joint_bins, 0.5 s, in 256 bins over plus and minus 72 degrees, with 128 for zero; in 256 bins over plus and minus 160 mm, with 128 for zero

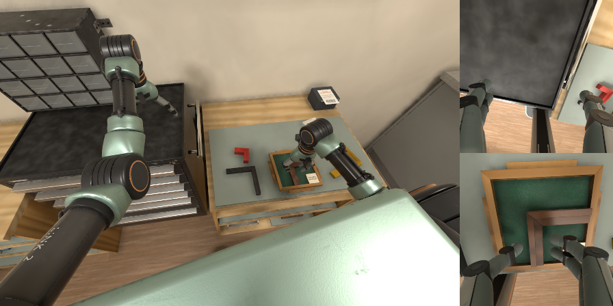R joints -8 37 112 35 -100 113, 379 -389 894, 0 -4 -100, -17 -98 4, 40, tips 0 -29 146, 12 28 146, -12 29 147. L joints 56 -16 58 -10 -115 99, 638 92 1082, 0 0 -100, 0 -100 0, 126, tips 0 75 145, 12 -74 147, -12 -74 147. Torso joints 808. Base. Camera 121 -23 1556, 52 -17 -84, -31 -95 0

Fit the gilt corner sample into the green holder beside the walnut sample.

121 152 121 150 143 156 92 128 125 128 128 130 129 128 130 128 128 128 128 128 128 128 255 128 128 128 128 128 128 128 128 128 128 128 128 128
